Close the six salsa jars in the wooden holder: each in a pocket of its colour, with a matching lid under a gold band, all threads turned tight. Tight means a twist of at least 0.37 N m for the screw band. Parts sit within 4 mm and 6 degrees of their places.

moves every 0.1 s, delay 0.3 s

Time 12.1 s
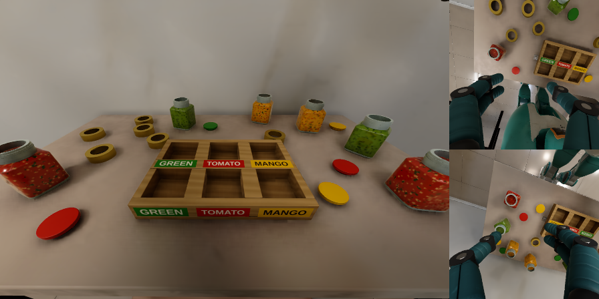C535 R559490296500600500407500463069t500454646i512541647m488541647e619431253 L453485294500600500598500519070t500546646i512459647m488459647e389427260 E500535

R522544490499491500500i500503500m500503500e512512486 L467539502500495500500t500498500i500497500m500497500
R516537492500492500500 L467540502500495500500
R510527495500494500500 L469538502501495500500
R505517497500497500500 L476534502500496500500
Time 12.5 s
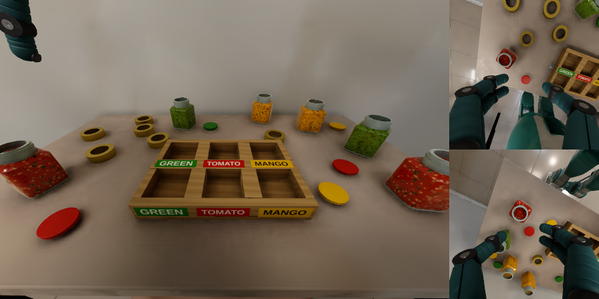C535 R569510291500600500414500450055t500462645i512534646m488534646e627439246 L438502295500600500596500527057t500539645i512466646m488466646e379435254 E500535

R502507500 L485526501500497500500
L492515501
L497506500
hold
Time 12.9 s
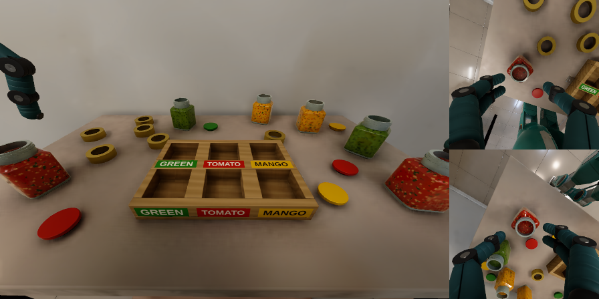C535 R573521289500600500418500443061t500460646i512539646m488539646e629443243 L426518296501600499594500533062t500540645i512461647m488461647e373442248 E500535

hold
hold
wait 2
R499508499t500508499i500492500m500492500 L500509500t500492500i500508500m500508500
R498517499t500512499i500488500m500488500 L500518499t500488500i500512500m500512500
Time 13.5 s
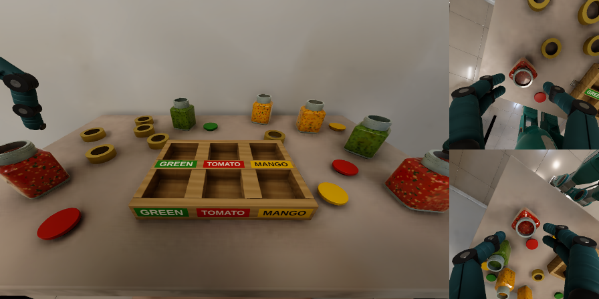C535 R573521289500600500418500443062t500460646i512539646m488539646e629443243 L425520296500600500594500534062t500540645i512461647m488461647e372443247 E500535

R499519500t500512500i500488500m500488500 L500520499t500488500i500512500m500512500
R500515500t500512500i500488500m500488500 L500516500t500488500i500512500m500512500
R500509500t500504499i500497499m500497499 L500509500t500496499i500503499m500503499
Rt500513496i500490497m500490497 L500503500t500487496i500510497m500510497
